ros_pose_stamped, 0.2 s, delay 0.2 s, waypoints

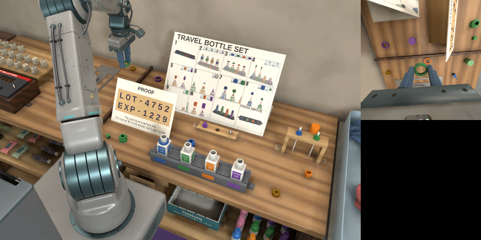R 598 263 176, 1 1 -100, -100 -2 -1, 33. Base. Camera -251 -364 832, 66 31 -68, 42 -91 0
pose: {position: {x: 0.5976, y: 0.2629, z: 0.1761}, orientation: {x: -0.714, y: 0.700, z: 0.000, w: 0.006}}
gripper: {position: 0.0328}
base: {forward: 0.0000, left: 0.0000, turn_left: 0.000}

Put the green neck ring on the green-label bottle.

pose: {position: {x: 0.5320, y: 0.1665, z: 0.1861}, orientation: {x: -0.715, y: 0.699, z: 0.000, w: 0.002}}
gripper: {position: 0.0269}
